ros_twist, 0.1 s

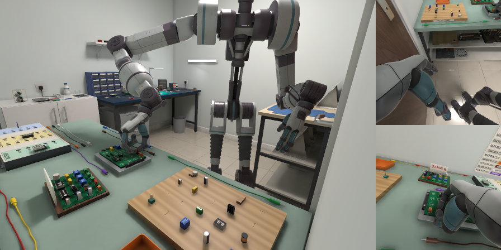R 461 -446 30, 28 19 -94, 69 -72 6, 0, tips 25 46 133, 28 69 135, 9 56 78. L 256 187 50, -40 -26 -88, -91 25 34, 119, tips 21 14 152, 30 -130 154, 6 -130 154. Base. Camera 1132 -182 376, -95 -8 -31, -9 100 2

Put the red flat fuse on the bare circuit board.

right_twist: {linear: {x: 0.000, y: 0.000, z: 0.000}, angular: {x: 0.00, y: 0.00, z: 0.00}}
right_gripper: {position: 0.000}
right_thumb: {thumb_x: -0.003, thumb_y: -0.023, thumb_z: 0.000}
right_index: {index_x: -0.005, index_y: 0.024, index_z: 0.000}
right_middle: {middle_x: 0.000, middle_y: 0.000, middle_z: 0.000}
left_twist: {linear: {x: 0.000, y: 0.000, z: 0.000}, angular: {x: 0.00, y: 0.00, z: 0.00}}
left_gripper: {position: 0.119}
left_thumb: {thumb_x: 0.000, thumb_y: 0.000, thumb_z: 0.000}
left_index: {index_x: 0.000, index_y: 0.000, index_z: 0.000}
left_middle: {middle_x: 0.000, middle_y: 0.000, middle_z: 0.000}
cmd_vel: {linear: {x: 0.000, y: 0.000}, angular: {z: 0.00}}
